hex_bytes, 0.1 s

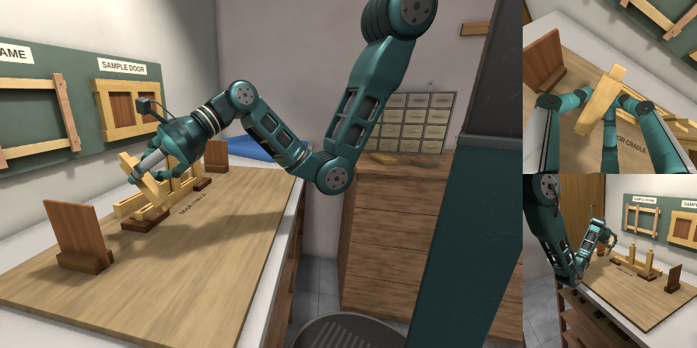R -238 156 473, -78 62 13, 18 2 98, 18, tips 0 -37 153, 6 4 151, -7 4 152. Base. Camera 1118, 0 32 95, 100 1 0

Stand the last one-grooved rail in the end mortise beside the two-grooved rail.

8418287FD7F88DD808E6F800800800800800800800800800800800800
